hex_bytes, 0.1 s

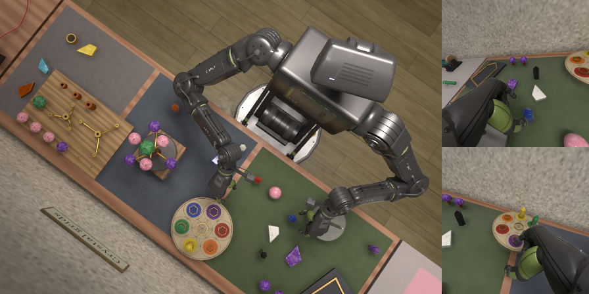R 31 1343 -62, 30 91 -29, -66 -2 -75, 31, tips 15 14 124, 15 78 126, 6 43 74, -10 40 66, -21 39 59. L 305 1340 -168, -37 93 2, 7 0 100, 32, tips 15 -14 124, 15 -79 125, 6 -43 74, -10 -40 66, -22 -38 59. Base. Camera 1452, 0 100 9, 100 0 0

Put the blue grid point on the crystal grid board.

84473282085F7F072CAB5800800800800800800800800800800800800800800800800800800800800800AB4800800800800800800800800800800800800800800800800800800
